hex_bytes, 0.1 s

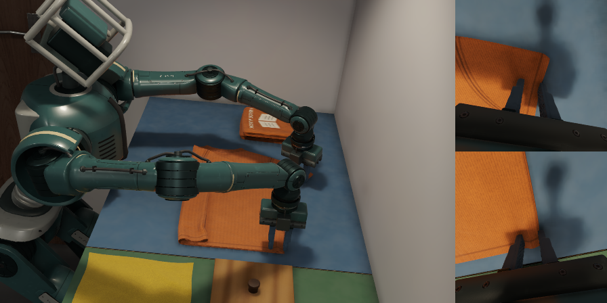R 195 894 1054, 0 100 -1, 100 0 -7, 25. L 287 893 1371, 11 98 14, 82 -1 -57, 26. Base. Camera 1708, 4 51 86, 100 -8 0

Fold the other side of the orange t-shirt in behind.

8017F67FF800800800D1E7FC7E77FF800800800D2E800800800
